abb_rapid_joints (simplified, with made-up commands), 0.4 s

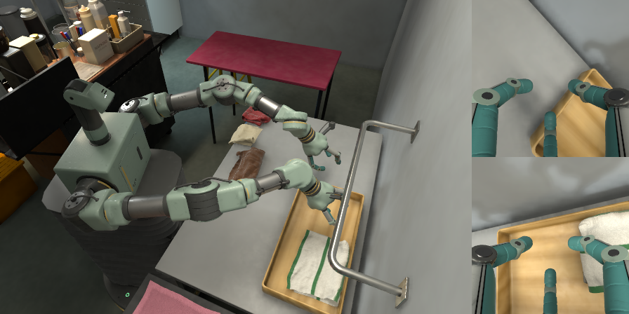R joints 105 3 -121 44 -100 60 -1, 793 -76 900, 62 0 -79, -68 -50 -53, 54, tips 0 -36 146, 30 18 146, -30 17 147. L joints 107 13 -121 52 -101 57 -2, 792 151 900, 62 0 -79, 68 -50 53, 54, tips 0 36 146, 31 -17 146, -30 -18 147. Torso joints 209. Base. Camera 561 -654 1769, -10 67 -73, 99 11 -4
T_ROB_R: MoveAbsJ [105.3,3.1,-121.3,44.0,-99.8,60.0,-1.2], v10, fine, tool0;
T_ROB_R: g_MoveTo 54.5;
T_ROB_R: Set_thumb [0.0,-35.5,146.4];
T_ROB_R: Set_index [30.5,17.6,146.2];
T_ROB_R: Set_middle [-30.3,17.5,146.6];
T_ROB_L: MoveAbsJ [106.7,12.8,-121.1,51.7,-101.1,57.4,-1.8], v10, fine, tool0;
T_ROB_L: g_MoveTo 54.4;
T_ROB_L: Set_thumb [0.0,35.5,146.5];
T_ROB_L: Set_index [30.6,-17.4,146.5];
T_ROB_L: Set_middle [-30.2,-17.5,146.7];
Set_torso [209.0];
Set_base [0.0,0.0,0.0];

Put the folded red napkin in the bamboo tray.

T_ROB_R: MoveAbsJ [105.3,3.2,-121.3,44.0,-99.8,59.9,-1.2], v100, fine, tool0;
T_ROB_R: g_MoveTo 54.6;
T_ROB_R: Set_thumb [0.0,-34.8,146.3];
T_ROB_R: Set_index [30.3,17.6,146.2];
T_ROB_R: Set_middle [-29.9,17.3,146.5];
T_ROB_L: MoveAbsJ [106.6,12.6,-121.0,51.3,-101.0,57.5,-2.1], v100, fine, tool0;
T_ROB_L: g_MoveTo 54.5;
T_ROB_L: Set_thumb [0.0,35.2,146.4];
T_ROB_L: Set_index [30.4,-17.4,146.4];
T_ROB_L: Set_middle [-29.5,-17.3,146.6];
Set_base [0.0,0.0,2.8];
